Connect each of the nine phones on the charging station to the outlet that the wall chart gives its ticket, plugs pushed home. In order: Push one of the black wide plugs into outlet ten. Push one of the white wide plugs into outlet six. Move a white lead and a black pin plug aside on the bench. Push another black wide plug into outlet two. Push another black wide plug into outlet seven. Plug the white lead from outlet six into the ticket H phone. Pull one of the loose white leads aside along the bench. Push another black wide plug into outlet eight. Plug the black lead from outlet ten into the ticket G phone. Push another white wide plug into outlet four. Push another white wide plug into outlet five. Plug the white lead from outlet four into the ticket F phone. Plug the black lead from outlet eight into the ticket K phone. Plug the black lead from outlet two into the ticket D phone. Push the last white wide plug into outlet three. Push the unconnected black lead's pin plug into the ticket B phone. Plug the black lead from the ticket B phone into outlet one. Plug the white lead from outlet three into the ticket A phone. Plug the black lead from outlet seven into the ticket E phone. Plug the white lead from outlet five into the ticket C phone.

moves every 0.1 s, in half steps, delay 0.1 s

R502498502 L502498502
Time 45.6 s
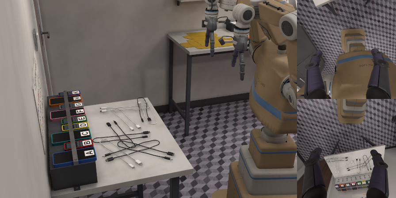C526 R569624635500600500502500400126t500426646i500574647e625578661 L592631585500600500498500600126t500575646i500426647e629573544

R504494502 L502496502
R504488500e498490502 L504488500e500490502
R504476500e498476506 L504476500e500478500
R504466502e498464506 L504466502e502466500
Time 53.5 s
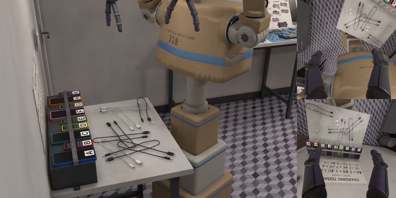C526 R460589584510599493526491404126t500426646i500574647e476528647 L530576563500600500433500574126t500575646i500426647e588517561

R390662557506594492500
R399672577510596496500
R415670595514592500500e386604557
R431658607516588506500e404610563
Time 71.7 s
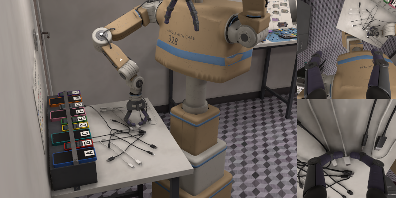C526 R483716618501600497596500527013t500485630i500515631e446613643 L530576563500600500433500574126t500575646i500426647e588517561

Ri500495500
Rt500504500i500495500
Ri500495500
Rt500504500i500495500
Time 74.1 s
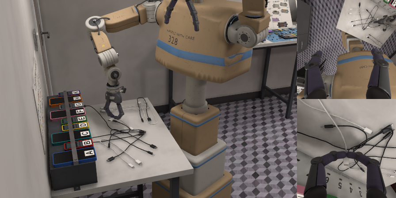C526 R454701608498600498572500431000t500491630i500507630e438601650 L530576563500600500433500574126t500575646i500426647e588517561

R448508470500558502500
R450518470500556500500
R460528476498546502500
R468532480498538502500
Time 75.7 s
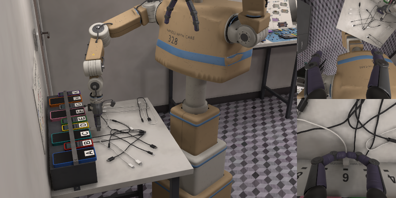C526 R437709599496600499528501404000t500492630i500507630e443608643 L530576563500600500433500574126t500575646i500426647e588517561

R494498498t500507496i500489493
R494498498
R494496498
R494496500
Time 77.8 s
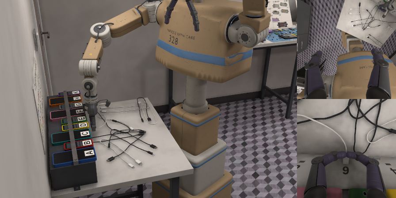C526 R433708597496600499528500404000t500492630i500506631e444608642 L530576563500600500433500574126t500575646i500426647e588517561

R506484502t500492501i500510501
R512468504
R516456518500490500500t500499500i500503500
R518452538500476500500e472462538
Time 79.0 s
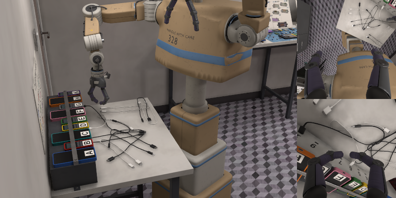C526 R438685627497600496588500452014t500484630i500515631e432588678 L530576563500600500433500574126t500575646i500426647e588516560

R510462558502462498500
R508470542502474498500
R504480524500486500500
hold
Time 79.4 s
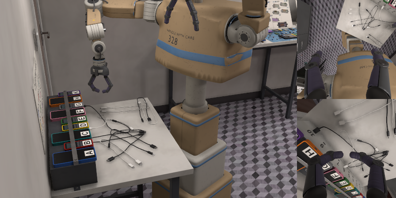C526 R439678639499600495597500475014t500484630i500515631e433584689 L530576563500600500433500574126t500575646i500426647e588517561

hold
hold
hold
hold
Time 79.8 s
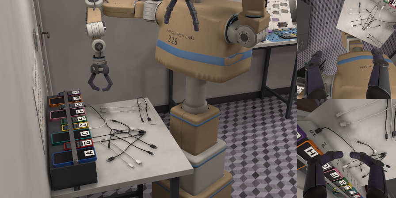C526 R439678639499600495597500476014t500484630i500515631e433584689 L530576563500600500433500574126t500575646i500426647e588517561

hold
R506496500
hold
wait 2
B501502505
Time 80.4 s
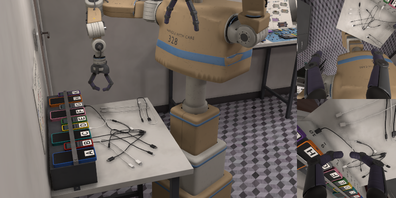C526 R439678639499600495597500476014t500484630i500515631e433584689 L530576563500600500433500574126t500575646i500426647e588517561

B504508518
R504496498502500500500 B507516534
R504496494 B510522549
B512527560
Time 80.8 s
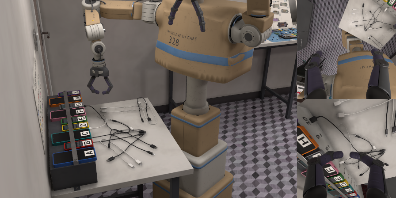C526 R441678621499600496599500486014t500484630i500515631e430584669 L538576555500600500426500567126t500575646i500426647e597517557

R504496498500500500500 B513529564
B513529564
B512527559
B510522548
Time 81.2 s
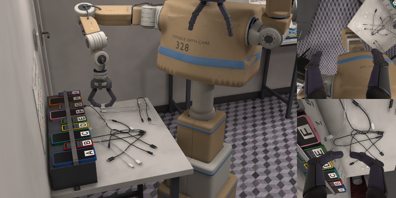C526 R449678587500600496600500504014t500484630i500515631e429584634 L557576540500600500415500552126t500575646i500426647e614517554

B508516535
B504508517
hold
hold
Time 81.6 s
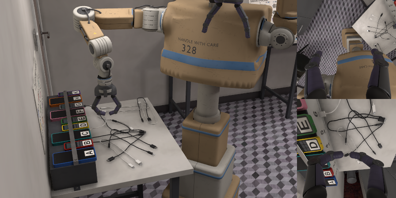C526 R454678576500600496599500511014t500484630i500515631e430584621 L565576535500600500411500547126t500575646i500426647e620517554

hold
hold
hold
hold
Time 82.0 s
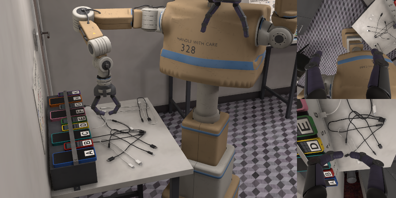C526 R453678576501600496599500511014t500484630i500515631e431584621 L564576536500600500412500547126t500575646i500426647e620517554

hold
hold
R502526498
R502556496
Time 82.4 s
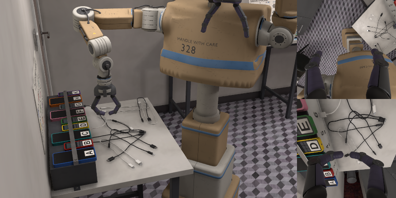C526 R453680576501600496599500510014t500484630i500515631e431585620 L564576536500600500412500547126t500575646i500426647e620517554

R504580494
R504590492
R502576494500500502500
R502552498
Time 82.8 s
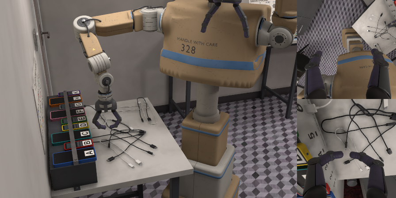C526 R453698574501600497599500510014t500484630i500515631e432596614 L564576536500600500412500547126t500575646i500426647e620517554

R502524500
R502506500
hold
hold
hold
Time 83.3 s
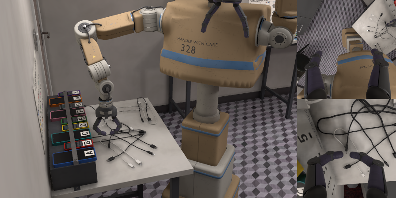C526 R453702574500600496599500510014t500484630i500515631e433598614 L564576536500600500412500547126t500575646i500426647e620517554

hold
hold
R504496500
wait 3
R502518506500512500500
R504540510500524500500
R504548512500524500500e508528490
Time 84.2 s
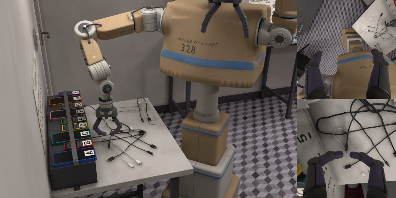C526 R453705575500600497600500505014t500484630i500515631e433601613 L564576536500600500412500547126t500575646i500426647e620517554

R502546508500522500500
R502534502
R502522502500504500500
R502510502
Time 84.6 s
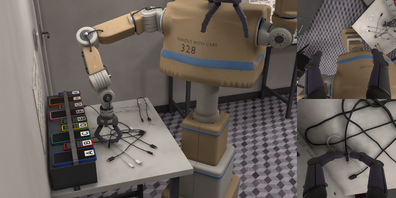C526 R454714576500600497600500492014t500484630i500515631e435605612 L564576536500600500412500547126t500575646i500426647e620517554

hold
hold
Rt500504500i500495500
R504496500
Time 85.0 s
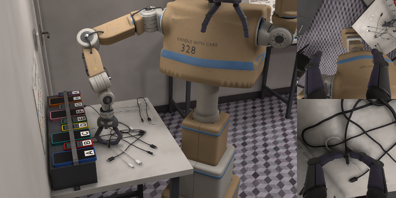C526 R453715576500600497600500492013t500485630i500514631e435606612 L564576536500600500412500547126t500575646i500426647e620517554

Rt500504500i500495500
Rt500504500i500495500
Ri500495500
Rt500503500i500495500
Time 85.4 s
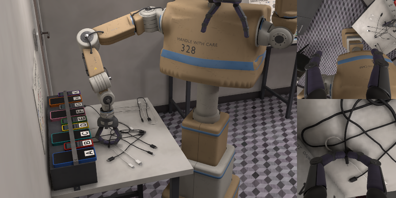C526 R454715576500600497600500492002t500490630i500509631e435606612 L564576536500600500412500547126t500575646i500426647e620517554

Rt500502499i500495498
Rt500508495i500487491
Rt500513490i500479484
Rt500515489i500477482
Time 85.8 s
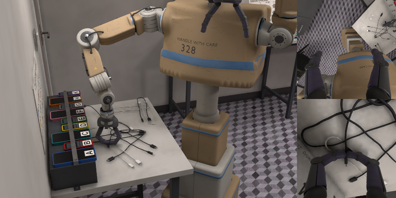C526 R454715576500600497600500492000t500491629i500506630e435606612 L564576536500600500412500547126t500575646i500426647e620517554

Rt500512492i500481487
Rt500510494i500485490
Rt500507496i500488493
Rt500505497i500492495
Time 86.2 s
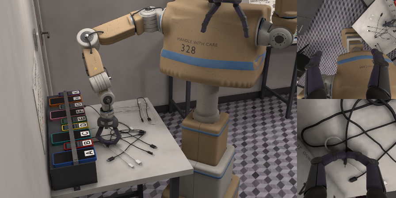C526 R454715576500600497600500492000t500492629i500506630e435606612 L564576536500600500412500547126t500575646i500426647e620517554

Rt500503498i500494497
Rt500503498i500495497
Rt500504498i500494497
hold
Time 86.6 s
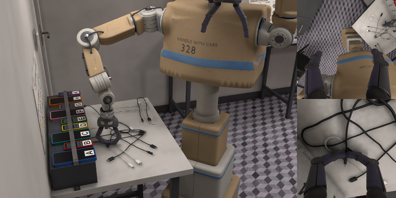C526 R454715576500600497600500492000t500491630i500506631e435606612 L564576536500600500412500547126t500575646i500426647e620517554

Rt500504498i500495497
R502496500
R502486500
R504472500
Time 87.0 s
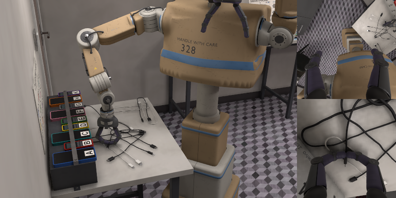C526 R454714576500600497600500492000t500491630i500506631e435605612 L564576536500600500412500547126t500575646i500426647e620517554

R516462494500492500500i500494497
R532458484500482500500i500493496
R554464470500472500500t500505497i500492495
R574474459500462500500
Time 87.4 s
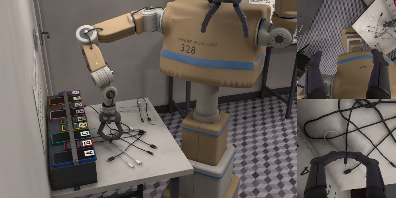C526 R460707572501600496600500504000t500491630i500506631e435602608 L564576536500600500412500547126t500575646i500426647e620517554

R584488453500454502500t500506496i500491494
R586500451500450502500i500490494e547504416
R582512455500454500500t500507496i500489493
R574520461500460500500
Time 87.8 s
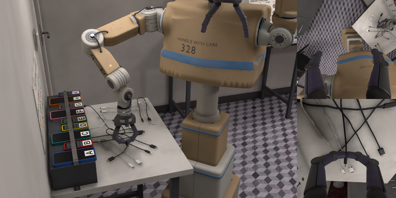C526 R478707562501600497592500538000t500491630i500506631e445603592 L564576536500600500412500547126t500575646i500426647e620517554

R556526470500470500500t500508495i500488492
R538530482500480500500i500487492
R516526494498490500500t500509494i500486491
R506522500
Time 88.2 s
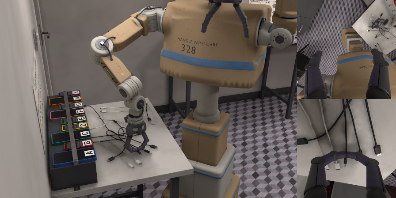C526 R486714557501600497585500553000t500491630i500506631e453609585 L565576536500600500412500547126t500575646i500426647e620517554

R502514500t500506496i500491493
Rt500499498i500500497
Rt500494500i500508499
Rt500493501i500509500
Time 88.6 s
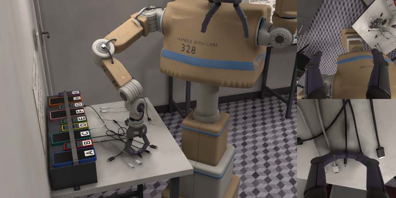C526 R486716557502600497585500553000t500490629i500507629e453610585 L564576536500600500412500547126t500575646i500426647e620517554

Rt500493501i500510501
Rt500497500i500505501
hold
Ri500500501
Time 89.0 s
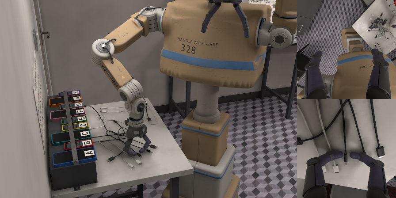C526 R486716557502600497585500553015t500484630i500515630e453610585 L564576536500600500412500547126t500575646i500426647e620517554

hold
hold
R502496502
R502494502
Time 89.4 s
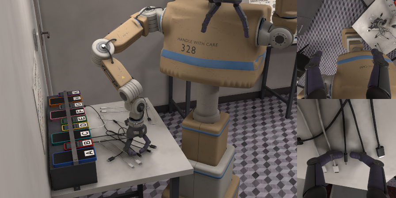C526 R486716557502600497585500553015t500484630i500515631e453610585 L564576536500600500412500547126t500575646i500426647e620517554

R502480502
R500464502
R498458500500510500500
R492458498500520500500
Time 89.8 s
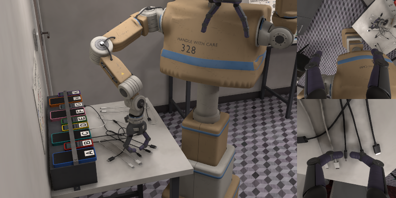C526 R486710557502600496586501551015t500484630i500515631e451606586 L564576536500600500412500547126t500575646i500426647e620517554

R480466494502536500500
R470476490502550500500
R466480490500560500500e488488510
R468484492500560500500
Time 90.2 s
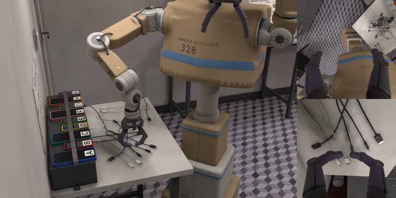C526 R480704555500600496598500519015t500484630i500515631e448603588 L564576536500600500412500547126t500575646i500426647e620517554

R468486492500560500500
R470488490500558500500
R470488490500558500500
R468488490500558500500
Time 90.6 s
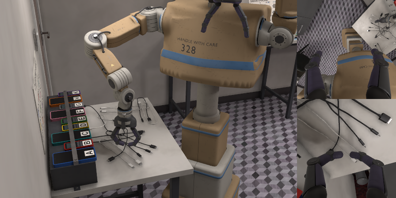C526 R473702553499600497596500474015t500484630i500515631e446603591 L564576536500600500412500547126t500575646i500426647e620517554

R470486490500558500500
R468486492500558502500
R464488490500558502500
R464492490500556500500
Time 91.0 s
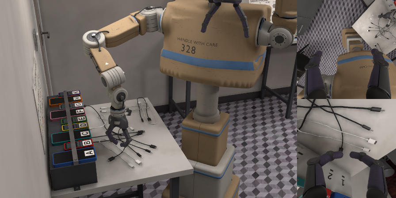C526 R465700550498600497576500435015t500484630i500515631e444603592 L564576536500600500412500547126t500575646i500426647e620517554

R474502492500542500500
R486512496500526502500
R494510498500514502500
R500502500
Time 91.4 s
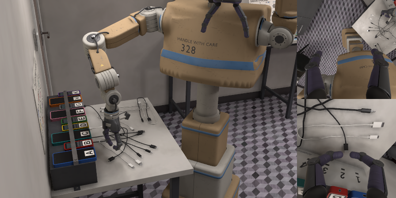C526 R461702549497600498559501419015t500484630i500515631e445605592 L564576536500600500412500547126t500575646i500426647e620517554

hold
hold
R506522508500492500500e504508498
R510546512498486500500e508520498
R510552510498486500500
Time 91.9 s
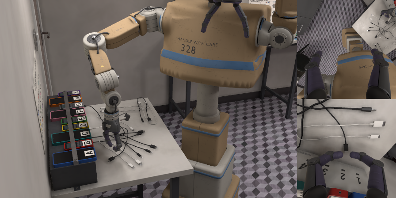C526 R461706550497600498562501422015t500484630i500515631e446607592 L564576536500600500412500547126t500575646i500426647e620517554

R506548506498488500500
R504536504
R502520502
R502508502500500500500
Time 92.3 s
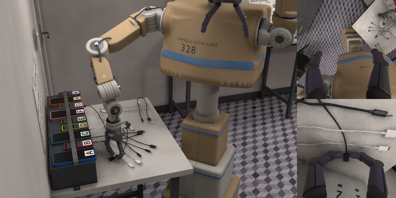C526 R462715551497600497567500426015t500484630i500515631e448612592 L564576536500600500412500547126t500575646i500426647e620517554

hold
hold
Rt500505501i500495500
hold
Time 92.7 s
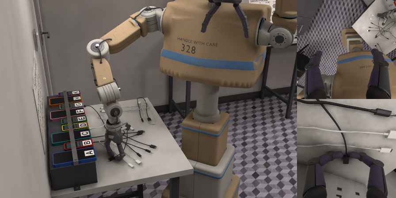C526 R462716551498600497567500426013t500485630i500515631e448612592 L564576536500600500412500547126t500575646i500426647e620517554

Ri500495499
Rt500504500i500494500
Rt500504500i500495500
Ri500495500
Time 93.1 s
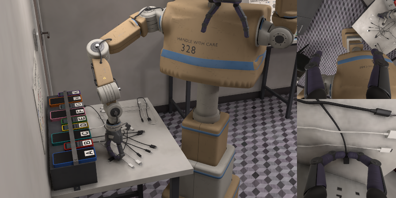C526 R462716551498600497567500426001t500490631i500508631e448612592 L564576536500600500412500547126t500575646i500426647e620517554

Rt500500499i500499499
Rt500506495i500489493
Rt500509493i500485490
hold
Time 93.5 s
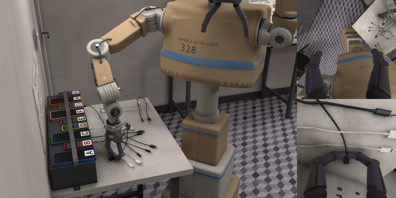C526 R462716551498600497567500426000t500491630i500506630e448612592 L564576536500600500412500547126t500575646i500426647e620517554

R502498502t500506496i500490494
Rt500504498i500494497
Rt500503499i500495498
Rt500503498
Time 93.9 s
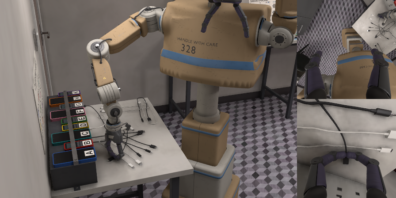C526 R462716551498600497567500426000t500491630i500506630e448612592 L564576536500600500412500547126t500575646i500426647e620517554

hold
R502496502t500504498
R504486502
R506474504500502500500
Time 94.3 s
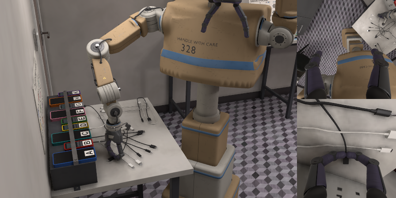C526 R462715551498600497567500426000t500491630i500506631e448612592 L564576536500600500412500547126t500575646i500426647e620517554

R508464504500510500500
R508464500500520500500
R496476480500536500500
R482490462500546500500
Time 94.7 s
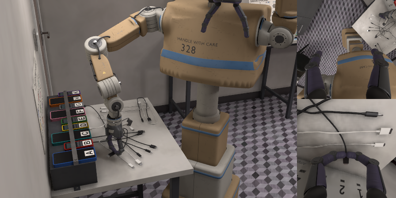C526 R462709549497600497555499416000t500491630i500506631e447609592 L564576536500600500412500547126t500575646i500426647e620517554

R474494460502546500500
R472492464502538500500
R476492478500524502500
R480494490498512502500
